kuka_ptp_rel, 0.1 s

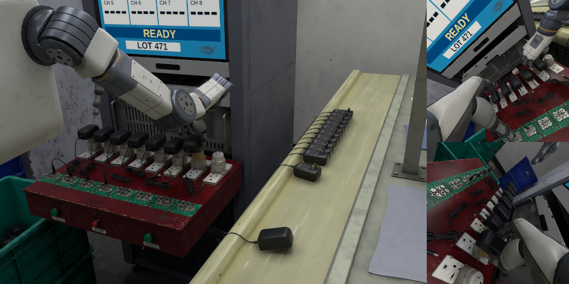R joints 39 20 -20 55 65 -75 -95, 532 -155 769, 25 0 -97, 1 100 0, 34, tips 16 23 124, 21 72 125, 4 73 125, -12 69 121, -28 70 109. L joints 78 31 -93 129 40 -94 97, 384 32 916, 0 0 -100, -100 0 0, 96, tips 15 12 123, 21 -106 124, 4 -106 125, -13 -107 122, -28 -104 102. Torso joints 568. Camera -508 -741 1287, 82 41 -40, 43 -90 -5

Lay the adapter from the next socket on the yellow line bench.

R: PTP_REL {A1 -0.04, A2 0.46, A3 0.10, A4 1.62, A5 0.04, A6 -0.83, A7 1.15}
R: GRIP(19.5)
R: SET_index({index_x 0.0, index_y 0.8, index_z 0.9})
R: SET_ring({ring_x -0.7, ring_y 1.1, ring_z 0.4})
L: PTP_REL {A1 0.03, A2 0.01, A3 0.02, A4 0.23, A5 -0.02, A6 -0.17, A7 0.13}
